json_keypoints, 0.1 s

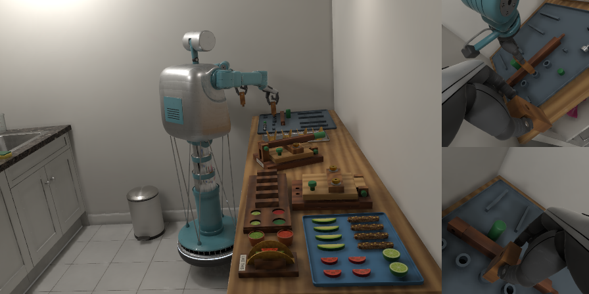R 633 -53 129, 13 11 -99, 66 -75 0, 16, tips 15 24 124, 15 68 125, 7 44 65. L 520 130 209, 0 0 -100, -66 75 0, 17, tips 15 -25 124, 15 -68 125, 7 -45 63. Base. Camera -1387 -1856 734, 61 73 -31, 74 -66 -11
{"right": {"points": [616.9, -66.6, 246.8, 620.6, -39.6, 128.5, 644.6, -67.0, 128.6], "thumb": [14.9, 24.5, 124.5], "index": [14.7, 67.5, 125.5], "middle": [6.6, 44.3, 65.4]}, "left": {"points": [520.0, 130.1, 328.9, 508.0, 143.5, 208.9, 532.0, 115.9, 209.0], "thumb": [15.3, -25.0, 124.3], "index": [15.2, -68.2, 125.1], "middle": [6.6, -44.8, 62.9]}, "base": [0.0, 0.0, 0.000]}

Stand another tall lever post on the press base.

{"right": {"points": [617.0, -66.7, 297.4, 625.5, -45.3, 179.1, 639.7, -61.6, 179.2], "thumb": [16.5, 43.8, 119.4], "index": [17.7, 48.6, 119.5], "middle": [6.6, 44.2, 64.4]}, "left": {"points": [520.1, 129.9, 368.8, 513.1, 137.4, 248.8, 527.0, 121.5, 248.8], "thumb": [16.5, -42.7, 120.0], "index": [17.7, -50.4, 120.1], "middle": [6.6, -44.3, 63.5]}}
